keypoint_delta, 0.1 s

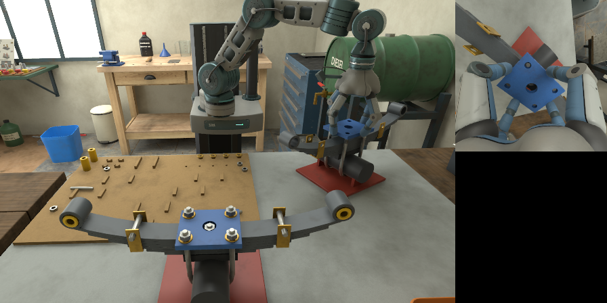R 342 310 743, 0 100 1, 88 -1 48, 101, tips 0 -60 157, 52 0 157, 0 60 158, -49 0 157. Base. Camera 487, -1 46 89, 100 2 0

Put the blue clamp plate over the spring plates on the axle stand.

R500510500513500508487501493t500527495i460501487m498459490r538501486 B500500500
